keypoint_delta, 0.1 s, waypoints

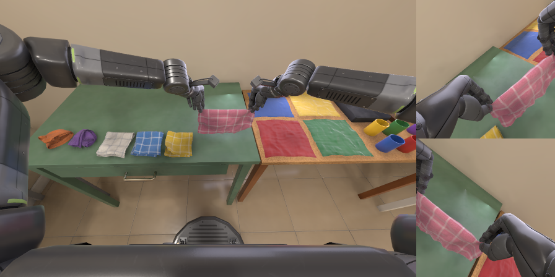R 182 400 465, -13 99 -1, -16 -1 99, 0, tips 14 39 124, 20 51 126, 4 50 125, -12 47 122, -28 49 109. L -30 399 466, 13 99 -2, -18 1 -98, 0, tips 15 -38 125, 22 -49 125, 5 -48 125, -13 -47 122, -28 -49 109. Base. Head 0 52. Camera 1418, 0 79 61, 100 0 0

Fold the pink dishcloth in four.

R500506513500499493499500502t504528486i500482492m501493496r499502500l500501500 L500506513499499494500499503t503468484i496518491m500508496r500500500l500500500 B502500500 E499500
